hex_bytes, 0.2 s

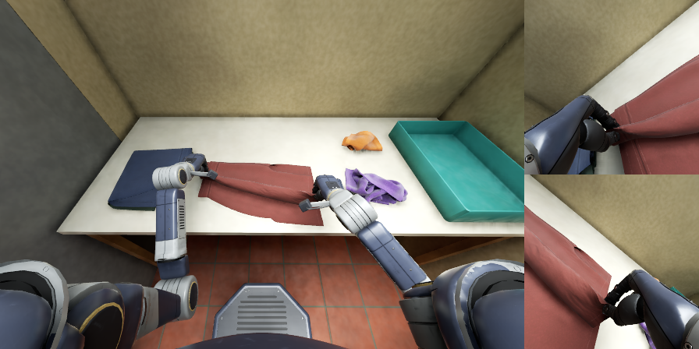R 195 541 337, 0 97 24, 1 -24 97, 0, tips 17 38 125, 21 53 126, 8 51 126, -13 47 121, -28 48 109. L -232 559 452, 1 97 25, -1 25 -97, 1, tips 14 -37 125, 22 -52 126, 5 -54 127, -12 -47 122, -28 -49 109. Base. Head 0 52. Camera 620, 0 79 62, 100 0 0

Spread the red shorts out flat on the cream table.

7FD91D761800800800FFF80080080080080080080080080080080080080080080080374D7BD800800800FFF800800800800800800800800800800800800800800800800800800800800
